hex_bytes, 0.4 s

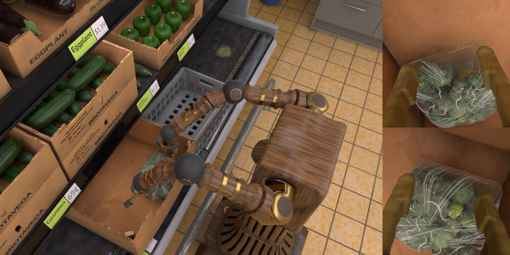R -57 1341 824, -9 98 18, 89 16 -42, 70. L -141 1349 622, -6 97 23, -89 -16 42, 70. Camera 1493, 3 81 58, 100 -4 0

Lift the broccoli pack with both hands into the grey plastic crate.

8AC8218C380786B7F14C085A7E68A18008008004D4
